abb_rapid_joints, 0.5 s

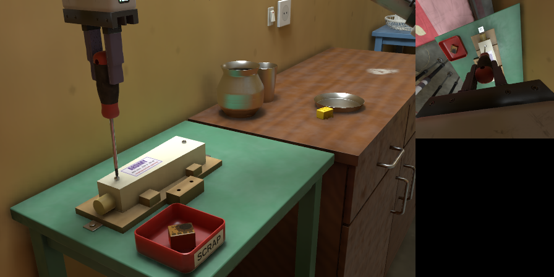R joints 3 118 -95 67 -62 96 159, 744 325 1015, -1 0 -100, 100 -9 -1, 31. Torso joints 536. Base. Camera 243 770 1179, 54 -75 -39, -82 -57 -3
MoveAbsJ [3.0,118.2,-95.4,66.8,-61.8,96.4,159.0], vmax, fine, tool0;
g_MoveTo 30.9;
Set_torso [535.6];
Set_base [0.0,0.0,0.0];

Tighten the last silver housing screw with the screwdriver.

MoveAbsJ [2.6,113.9,-89.2,65.4,-68.3,100.5,95.1], vmax, fine, tool0;
g_MoveTo 21.4;
